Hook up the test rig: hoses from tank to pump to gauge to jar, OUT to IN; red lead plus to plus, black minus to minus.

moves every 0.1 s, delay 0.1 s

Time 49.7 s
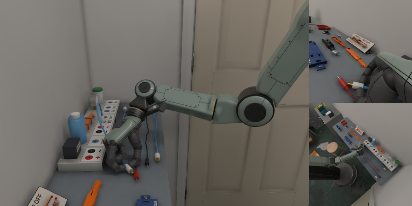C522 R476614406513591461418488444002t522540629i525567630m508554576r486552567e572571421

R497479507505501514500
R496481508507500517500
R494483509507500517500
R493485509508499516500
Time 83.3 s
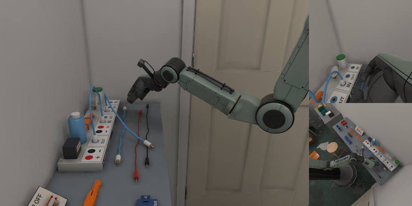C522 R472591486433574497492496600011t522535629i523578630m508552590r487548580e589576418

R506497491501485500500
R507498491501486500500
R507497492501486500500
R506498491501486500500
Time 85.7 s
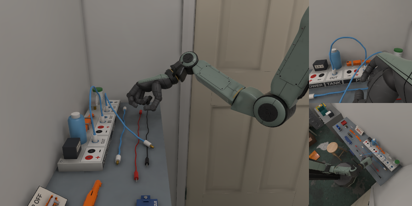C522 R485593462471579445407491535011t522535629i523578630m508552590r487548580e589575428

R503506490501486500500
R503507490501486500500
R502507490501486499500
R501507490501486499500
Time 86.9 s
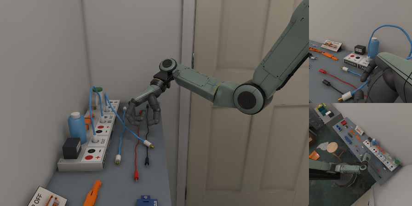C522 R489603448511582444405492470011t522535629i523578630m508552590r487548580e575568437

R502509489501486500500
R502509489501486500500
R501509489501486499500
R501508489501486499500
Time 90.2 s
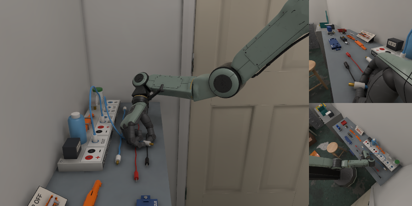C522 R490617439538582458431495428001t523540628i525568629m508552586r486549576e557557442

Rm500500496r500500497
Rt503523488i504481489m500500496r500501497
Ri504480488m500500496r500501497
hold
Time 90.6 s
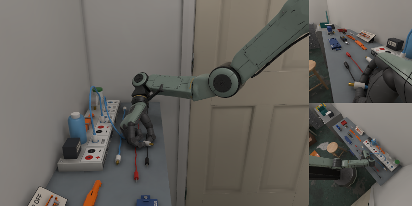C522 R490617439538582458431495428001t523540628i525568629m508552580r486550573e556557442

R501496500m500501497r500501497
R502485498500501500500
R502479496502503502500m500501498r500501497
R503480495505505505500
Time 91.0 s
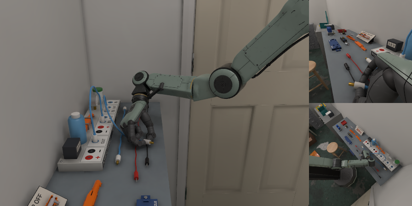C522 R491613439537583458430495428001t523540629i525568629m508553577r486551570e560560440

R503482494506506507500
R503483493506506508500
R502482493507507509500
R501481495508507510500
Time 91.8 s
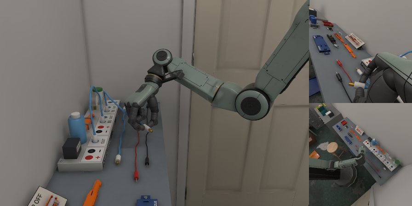C522 R488599439504597476419489442001t523540629i525568629m508553576r486551568e578571429

R487504520511505513500
R487504520511505513500
R487504520511504513500
R487504520511504513500
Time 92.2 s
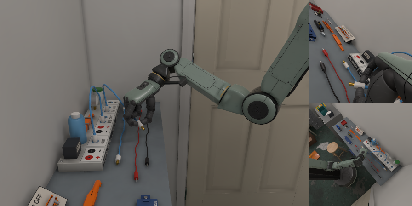C522 R482600448483598492418482446001t523540629i525568629m508553576r486551568e582573426

R486504521512503513500
R485503521513502512500
R484502521513502512500
R483501521514502512500
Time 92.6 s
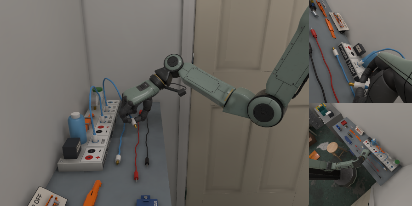C522 R474601458465593511420476445001t523540629i525568629m508553576r486551568e585574425

R483500521514502511500
R482499520515501511500
R480498520515501510500
R479497519515501509500
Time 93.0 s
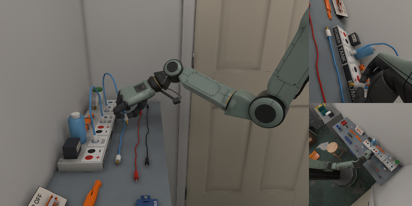C522 R466601469451582531423476442001t523540629i525568629m508553576r486551568e584574425

R478495518516501508500
R478493518517502508500
R477493516517502507500
R476495514516502506500
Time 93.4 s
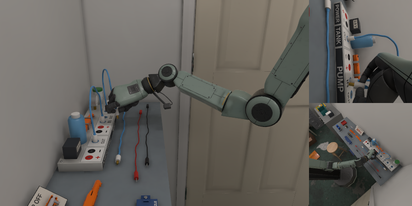C522 R456598478443565550424481438001t523540629i525568629m508553576r486551568e581573425

R475499514515502505500
R477504512512502503500
R483509511506501502500
R490512508502500501500
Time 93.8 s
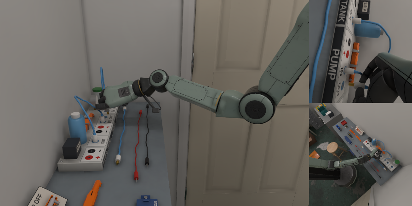C522 R446597484441551563423489437001t523540629i525568629m508553576r486551568e575571427

R496508504
R499503501
hold
hold
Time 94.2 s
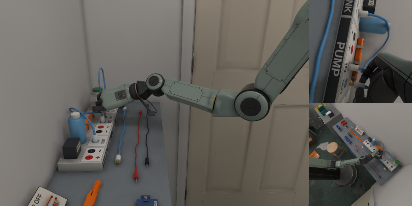C522 R444600486441550563423489437001t523540629i525568629m508553576r486551568e574570428

R498503500501501501500
R498505501502501503500
R499506500
R499505500
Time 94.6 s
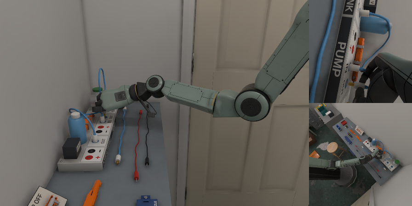C522 R444601486440548564423488437001t523540629i525568629m508553576r486551568e574571428

R499505500
R499506500
R500506500
R500506500
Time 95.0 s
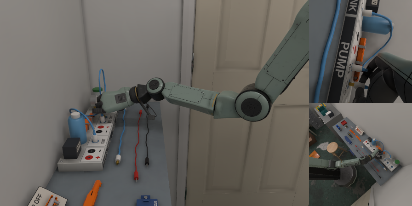C522 R443602486440547564423487437001t523540629i525568629m508553576r486551568e574570428

hold
hold
R499507500t503524486i505479487m500501499r500500499
R499510500t503525485i505478486
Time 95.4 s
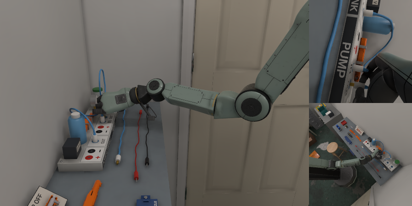C522 R443603486440547564423487437001t523540629i525568629m508553576r486551568e574570428

R500512500
R500513500
hold
hold
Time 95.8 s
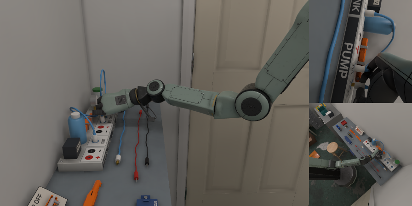C522 R443604486440547564423487437001t522541628i525568629m508554575r486551567e574570428

hold
R500506500
R500503500t504524486i505478487
Rt503518490i503484492m500499503r500499503
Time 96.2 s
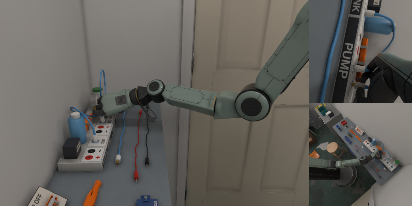C522 R443604486440548564423487438001t522541629i525568629m508554575r486551567e574570428

R500503500t501507496i501497498m500498509r500499506
Rt500498500i499506501m500501510r501496509
Rt500497500i499507501m500500511r501497509
Rt500497500i499506501m500500506r500499509
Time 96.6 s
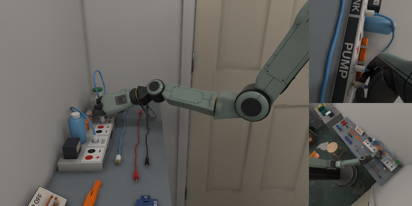C522 R444604486440548564423487438005t522539629i524573630m508553586r487547577e574570428

R499503500i499504501r500501506
hold
R499502500
R499497499503500497500t500501500r500501500
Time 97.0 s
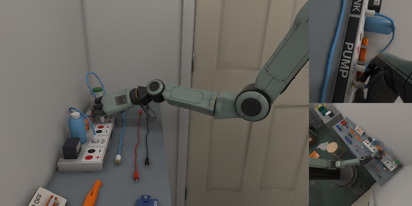C522 R444604486440547564423487437008t522537628i523577630m508553589r487548582e574570428

R498493499505500494500
R498490499506500493500i500500501r499500499
R499489499506500494500r500500498
R500493500i500499500
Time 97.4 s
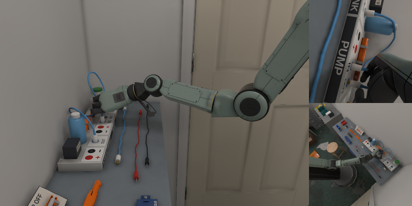C522 R443600486444547568423499437008t522538629i523577631m508553589r486549581e573570427

hold
R500500501500500499500i500498499
R500500500i501497499
R500500500500500500500t500503500i501494499
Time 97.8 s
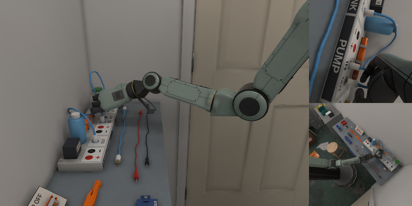C522 R443599486445548568423500437007t522538629i523576631m508553589r487549580e572570427

hold
Ri501495500
Rt500502500i501495500
Rt500502500i501495500
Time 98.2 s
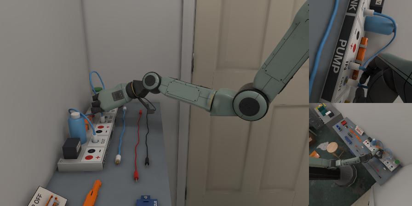C522 R443599486445548568422500437001t523541629i525570631m508553589r487549580e573570427

Rt499503500i500495500
Rt499504500i500495500
Rt500504500i501494499
Rt500500499i500498499
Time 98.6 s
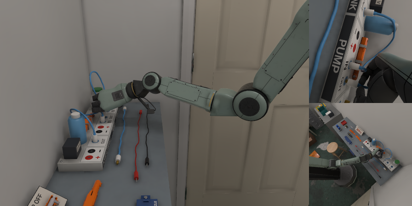C522 R443599486445548568422500437000t522543629i525566632m508553589r487549580e573570427

Rt501509495i502490494m500500498r500500498
Rt503518490i504482488m500500496r500500496
Rt504523486i505478484
R501502499i505479485m500500496r500500496
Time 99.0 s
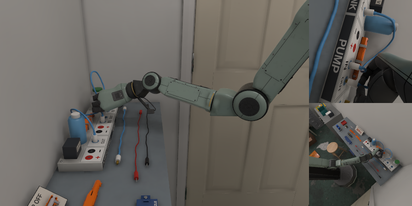C522 R443599486445548568422500437000t522545628i525565630m508553586r487549577e572570427

R501504499m500500496r500500497
R501507499t503521488i505479486m500500496r500500497
R501510500m500500496r500500497
R502514500m500500496r500501497
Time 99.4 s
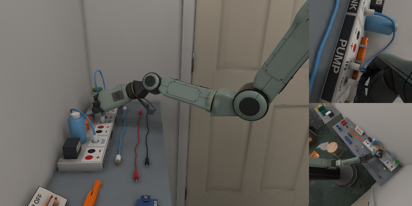C522 R443599486444547569422500437000t522546627i525565630m508553581r487549573e572570428

R502517499r500501497
R502519499m500500497r500501497
R502520499
R502520499m500501498r500501498
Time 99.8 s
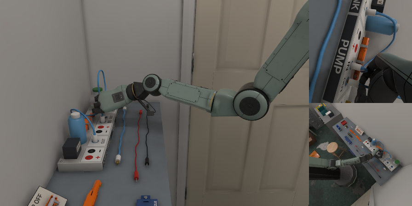C522 R443601486444546569422499437000t520546627i525565630m508553577r487550569e572570428

R502521499
R502521499
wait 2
R503521500
R504521501
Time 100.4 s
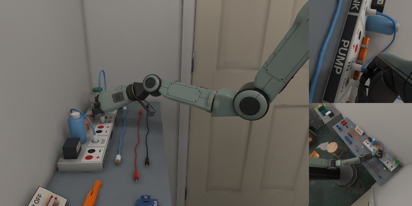C522 R443601486444547568422499437000t520546626i525565630m508554576r487551568e572570428

R504523501
R504525500
R504526500
R503527500
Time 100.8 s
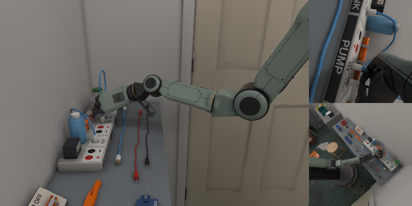C522 R443602487444547568422498437000t520546626i525565630m508554576r487551568e572570428

hold
hold
R502512500
R502502500
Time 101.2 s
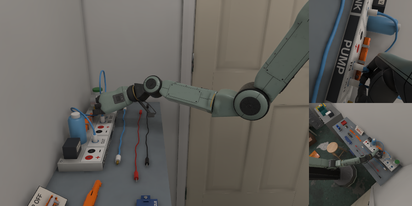C522 R444602487444547568422498437000t520546627i525565630m508554576r487551568e572570428

R502500500
R502499500r499501499
R502499500t504513493i503486491m500499503r500499502
Rt503501499i500500497m500499507r500497507
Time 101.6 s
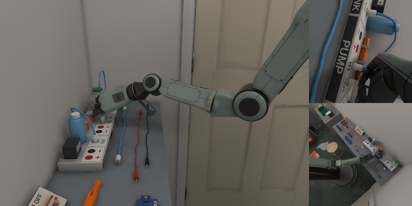C522 R444601486445548568422500437000t520547627i525565631m508554576r486551568e573570427

Rt502492502i499510500m500497510r500499508
Rt502490502i499511500m500500505r500499507
Rt501490502i499509500m500500503r500499506
Rt500496500i499506500m499501505
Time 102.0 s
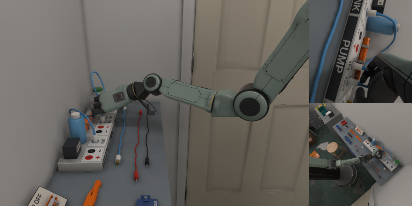C522 R444601487445548568422500437008t522537629i524576630m508552585r487549578e573570427

hold
Rt500501500
R500502500i500500501
Ri500499500
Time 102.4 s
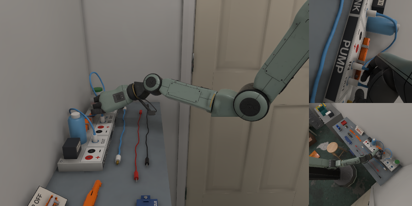C522 R444601487444548568423500437010t522537629i523579631m507552590r487548580e573570427

Ri500498500
Ri500498500
Ri500498500
Ri500498500
R501500498t500502500i501497500
R504498495t500503500i501495500
R508496490t500503500i501494500
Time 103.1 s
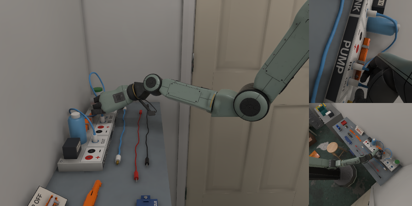C522 R444601486445548568422500437007t522538629i524576631m507552590r487548580e574571427

R512494486i501494499
R516491485t500502500i500499499
R520489486
R520488489t500503500
